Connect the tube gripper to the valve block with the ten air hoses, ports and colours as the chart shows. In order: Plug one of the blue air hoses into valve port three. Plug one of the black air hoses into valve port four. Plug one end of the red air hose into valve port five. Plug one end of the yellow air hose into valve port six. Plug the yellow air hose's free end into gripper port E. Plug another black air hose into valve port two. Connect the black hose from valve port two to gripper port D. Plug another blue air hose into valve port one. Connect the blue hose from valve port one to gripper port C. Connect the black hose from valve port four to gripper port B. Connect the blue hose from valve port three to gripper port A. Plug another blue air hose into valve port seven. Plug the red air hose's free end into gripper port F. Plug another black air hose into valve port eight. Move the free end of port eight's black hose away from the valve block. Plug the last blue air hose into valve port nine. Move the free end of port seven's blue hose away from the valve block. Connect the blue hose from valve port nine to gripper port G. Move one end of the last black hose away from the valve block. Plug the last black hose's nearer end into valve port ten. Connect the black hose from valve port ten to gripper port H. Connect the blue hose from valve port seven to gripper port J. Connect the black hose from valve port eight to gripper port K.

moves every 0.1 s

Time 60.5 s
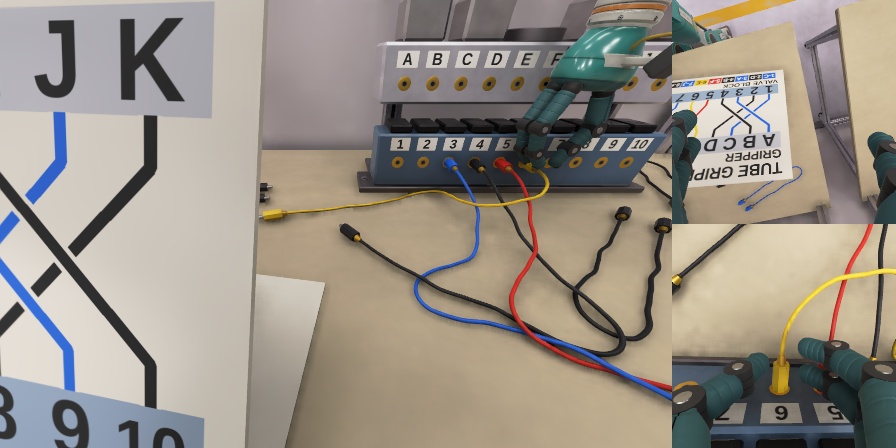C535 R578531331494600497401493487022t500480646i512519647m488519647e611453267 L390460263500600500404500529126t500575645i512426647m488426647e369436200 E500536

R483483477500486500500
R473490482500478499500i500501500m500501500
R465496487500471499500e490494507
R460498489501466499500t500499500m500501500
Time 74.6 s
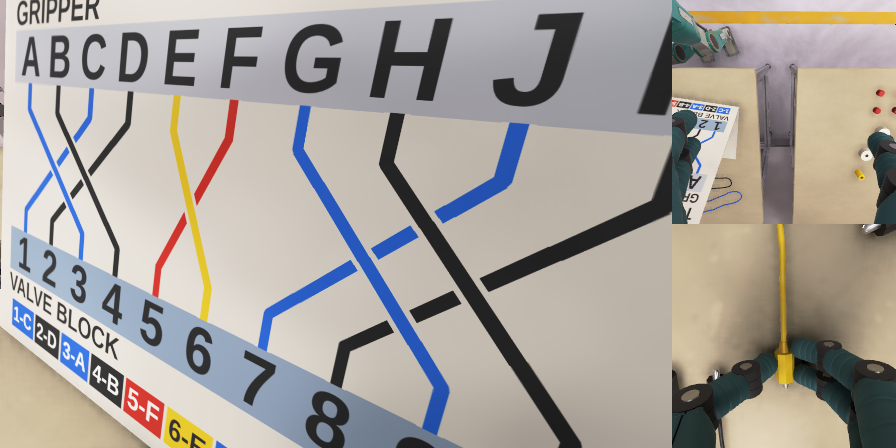C535 R531548314497600500503500400010t500486645i512513646m488514646e593462279 L390459263500600500404500529126t500575645i512426647m488426647e369436201 E500536

hold
hold
hold
hold
R501506500t500503500i500497500m500497500
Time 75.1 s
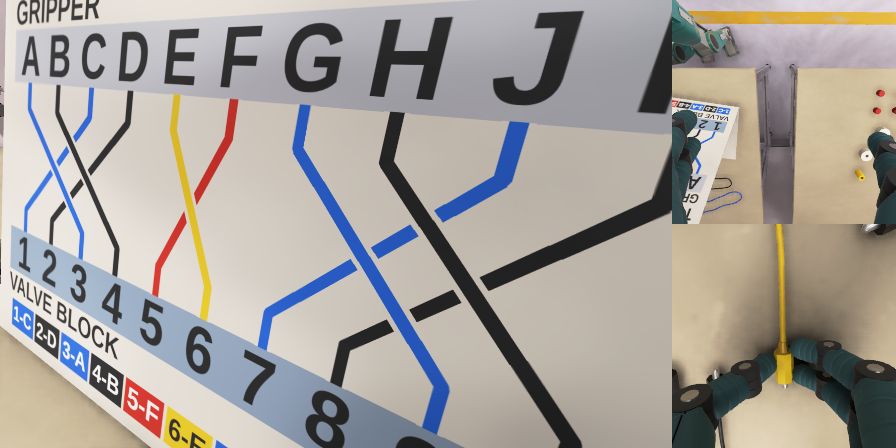C535 R531548313497600500502500400010t500486645i512513646m488513646e593461279 L390459263500600500404500529126t500575645i512426647m488426647e369436201 E500536

R501505500t500504499i500496500m500496499
hold
R501505499i500496499
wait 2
R501505500
hold
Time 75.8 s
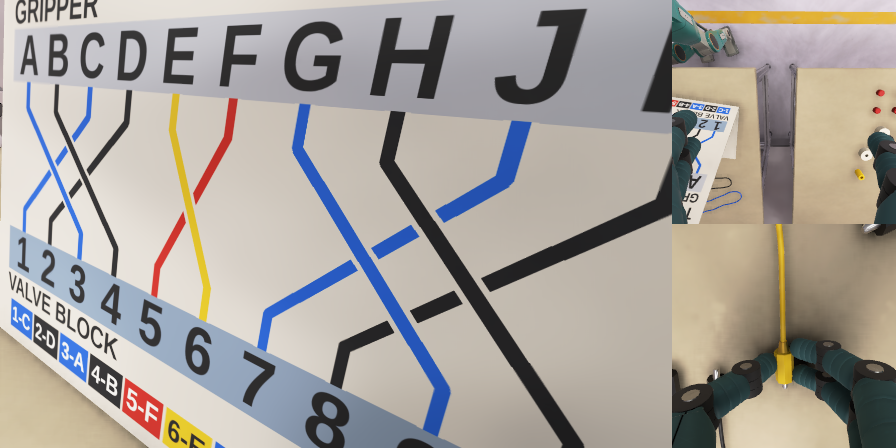C535 R531547313497600500502500400009t500487645i512513646m488513646e593461279 L390459263500600500404500529126t500575645i512426647m488426647e369436200 E500536

hold
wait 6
R500500501
hold
R500501500
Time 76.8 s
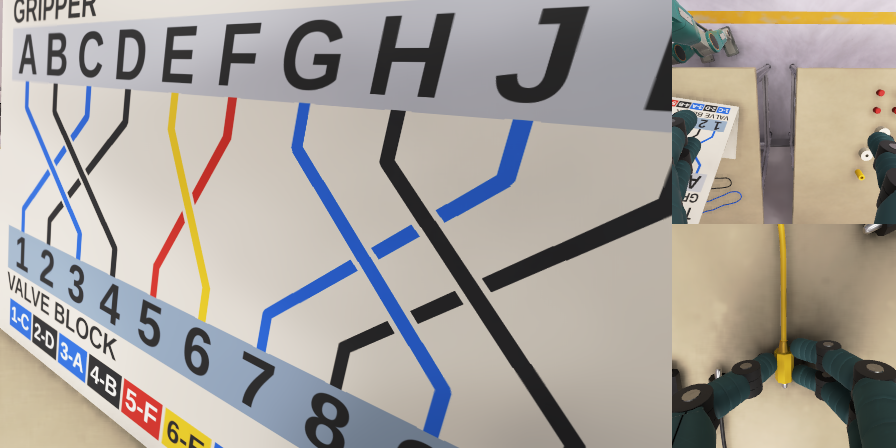C535 R531547313497600500502500400010t500486645i512513646m488513646e593461279 L390459263500600500404500529126t500575645i512426647m488426647e369436200 E500536

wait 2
Ri500496499
Rt500502499i500498499m500498499
Rt500501500i500501500m500501500
Rt500498500i500502500m500502500
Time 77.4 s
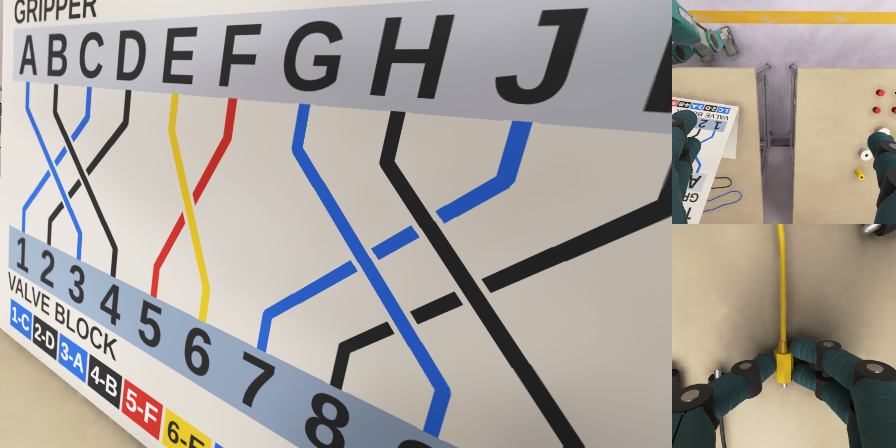C535 R531547313497600500502500400010t500486645i512513646m488513646e593461279 L390459263500600500404500529126t500575645i512426647m488426647e369436200 E500536

Rt500497500i500503500m500503500
Rt500496500i500503500m500503500
R500501500
Rt500499500i500502500m500502500
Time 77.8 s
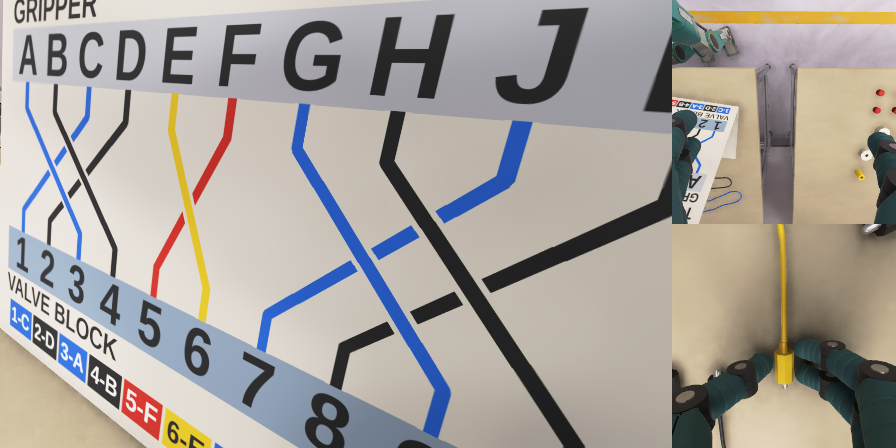C535 R531547313497600500502500400017t500482645i512516646m488516647e593461279 L390459263500600500404500529126t500575645i512426647m488426647e369436200 E500536

hold
hold
hold
R500499500t500499500i500501500m500501500
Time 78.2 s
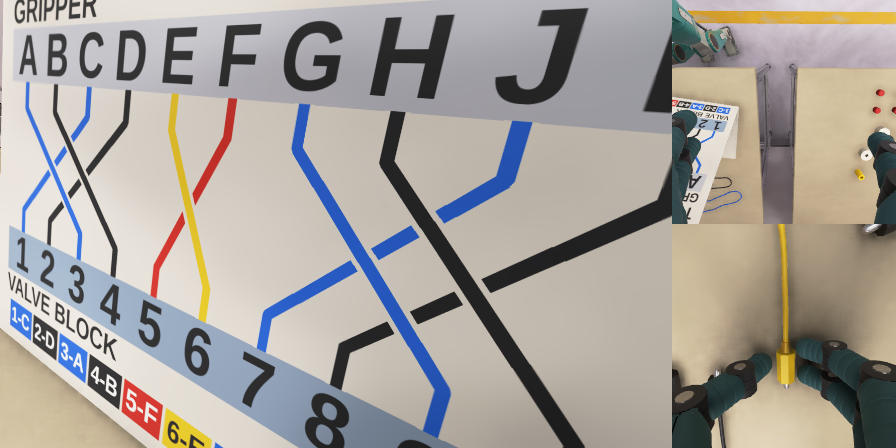C535 R531547313497600500502500400018t500482645i512517646m488518647e593461279 L390459263500600500404500529126t500575645i512426647m488426647e369436200 E500536

R499496499
R497489499500500499500t500497500i500503500m500503500
R496482500500500498500
R495480500500500498500t500497500i500503500m500503500
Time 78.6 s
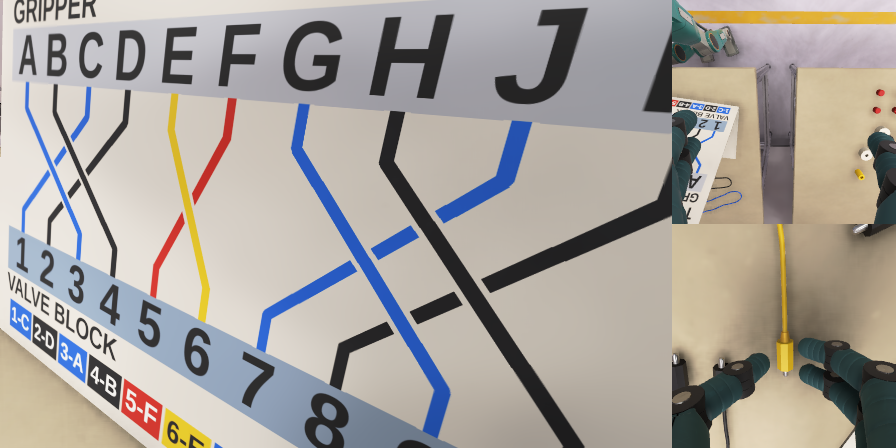C535 R530543313498600500502500400023t500480645i512519646m488520647e593459279 L390459263500600500404500529126t500575645i512426647m488426647e369436200 E500536

R496484499500500498500
R498490500
Rt500499500
hold
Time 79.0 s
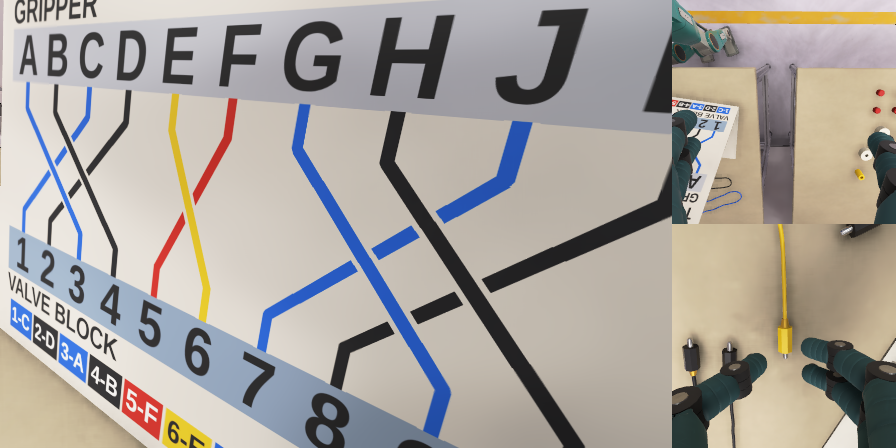C535 R529538313500600500503500400026t500478645i512521646m488521647e592456279 L390459263500600500404500529126t500575645i512426647m488426647e369436200 E500536

hold
hold
R502506499500501501500
R504512499500502502500
R506518499499502502500t500504499i500497499m500496499
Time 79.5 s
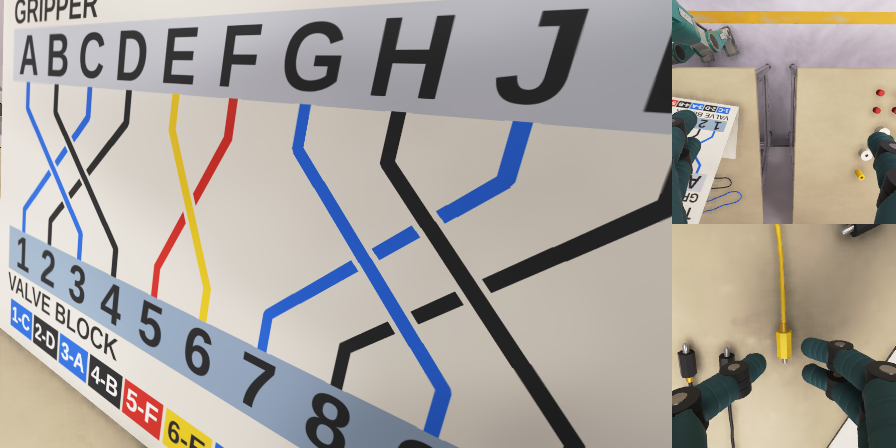C535 R530540313498600500501500400027t500478645i512521646m488522647e593458279 L390459263500600500404500529126t500575645i512426647m488426647e369436200 E500536

R506521499499502502500t500503500i500497500m500497500e504510499
R503520500t500503499m500497499e501508500
R500514500t500509497i500493498m500493498
R500508500t500501500i500499500m500499500
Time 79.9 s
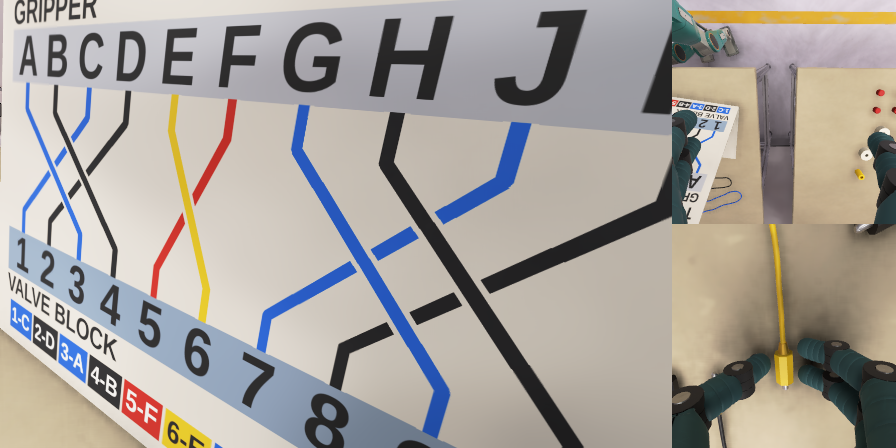C535 R531548313497600499499499400018t500482644i512517645m488517646e593461279 L390459263500600500404500529126t500575645i512426647m488426647e369436200 E500536

Rt500506499i500496499m500495499
Rt500510496i500492498m500491497
Rt500514494i500489497m500488496
Rt500512495i500490497
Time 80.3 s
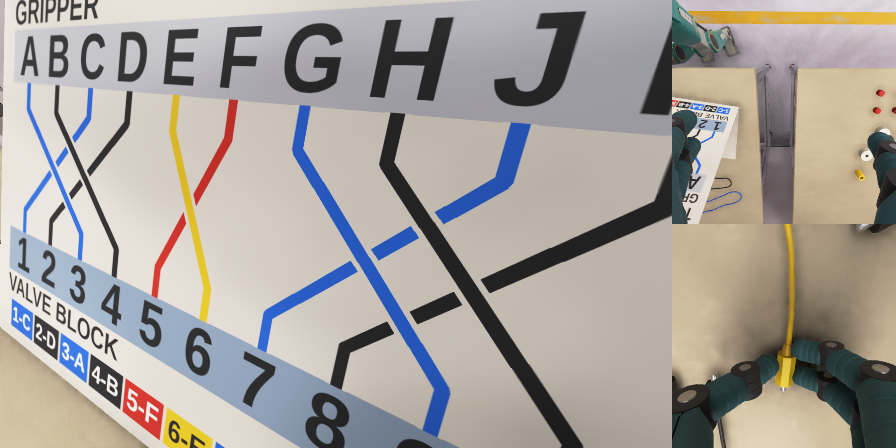C535 R531548313497600499499499400008t500488642i512513644m488513644e593462279 L390460263500600500404500529126t500575645i512426647m488426647e369436201 E500536

Rm500490497
Rt500512496i500490498
Rt500512495
Ri500490497m500489496
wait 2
R501496500
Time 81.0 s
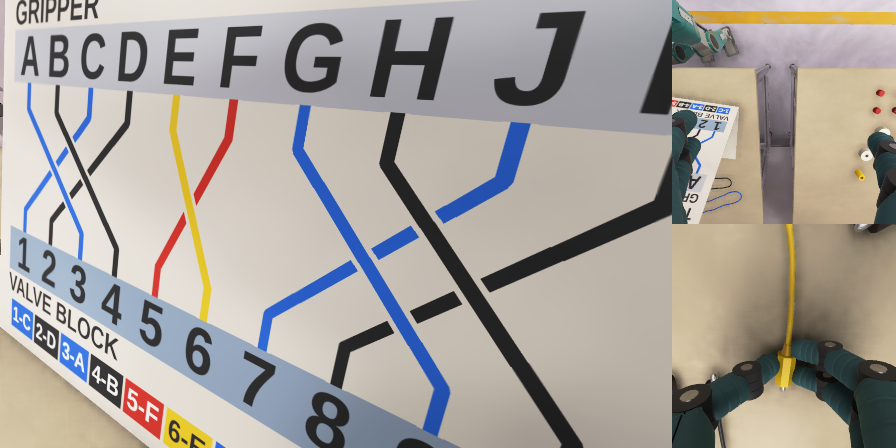C535 R531548313497600499499499400007t500488643i512513644m488513645e593462279 L390459263500600500404500529126t500575645i512426647m488426647e369436201 E500536

R502486500
R506471499501504500500t500511496i500491497m500491497
R515463497501510500500t500508497i500493498m500493498
R528462495501519500500
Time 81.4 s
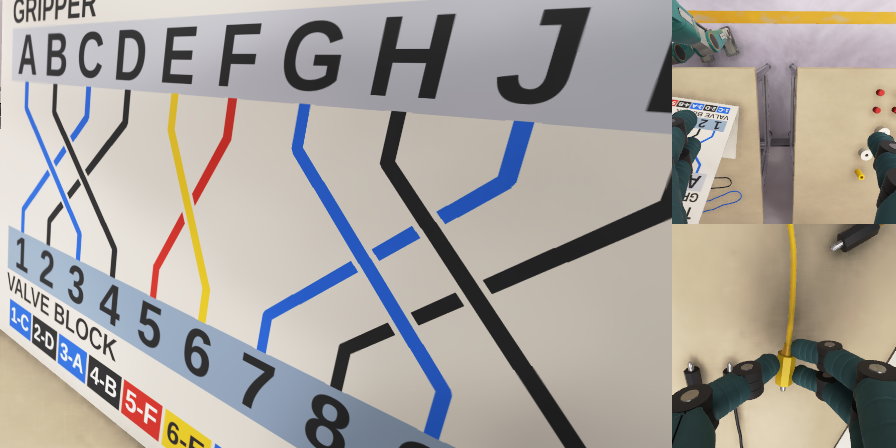C535 R534537312497600501492501400008t500488643i512513645m488513645e598455276 L390459263500600500404500529126t500575645i512426647m488426647e369436200 E500536

R540464493501527500500e534474474
R548468491501530500500e536475469
R551473491501531499500t500510496i500491497m500490497e536481466
R553478491501531499500t500509496i500492497m500492497e533486465
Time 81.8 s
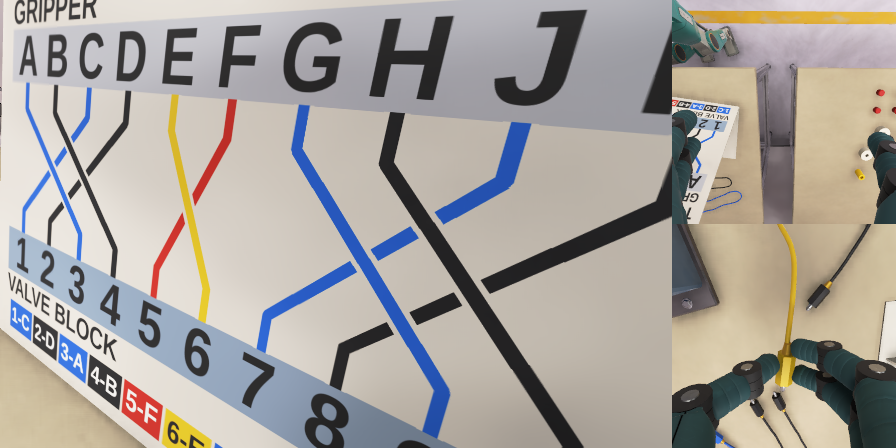C535 R554523309498600504450503413008t500488643i512513645m488513646e614445263 L390459263500600500404500529126t500575645i512426647m488426647e369436200 E500536

R555479491501530499500t500511496i500491497m500490497
R555481491500529498500t500510496i500492497m500492497
R555483491500529498500t500509496
R555484491500529498500t500511495i500491497m500491496
